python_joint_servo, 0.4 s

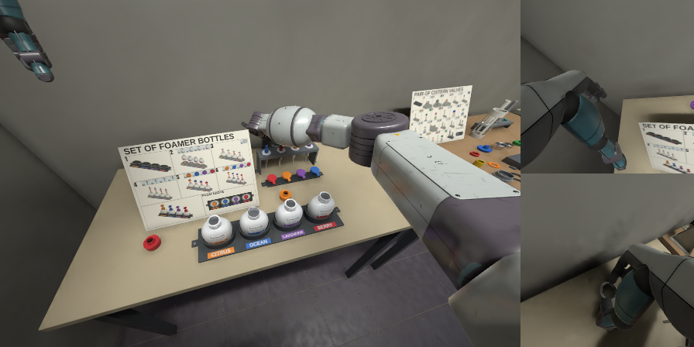R joints 107 27 -99 61 51 -80 103, 953 -272 0, 0 0 -100, 50 -86 0, 20, tips 24 29 133, 25 85 135, 8 54 92. L joints -4 131 52 107 91 -83 79, 699 300 502, -2 0 -100, -85 -52 1, 119, tips 21 14 152, 30 -130 154, 6 -130 154. Torso joints 442. Base. Head -14 44. Camera 214 -20 582, 70 -18 -69, -25 -97 0
right.servo_j([1.870, 0.466, -1.727, 1.058, 0.897, -1.399, 1.801])
right.gripper.move(0.020)
right.move_thumb(0.024, 0.029, 0.133)
right.move_index(0.025, 0.085, 0.135)
right.move_middle(0.008, 0.054, 0.092)
left.servo_j([-0.075, 2.289, 0.901, 1.871, 1.584, -1.451, 1.376])
left.gripper.move(0.119)
left.move_thumb(0.021, 0.014, 0.152)
left.move_index(0.030, -0.130, 0.154)
left.move_middle(0.006, -0.130, 0.154)
torso.move(0.442)
base.move(0.000, 0.000, 0.000)
head.move(-0.251, 0.761)

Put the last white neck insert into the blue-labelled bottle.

right.gripper.move(0.015)
right.move_thumb(0.024, 0.032, 0.132)
right.move_index(0.025, 0.081, 0.134)
right.move_middle(0.008, 0.054, 0.086)
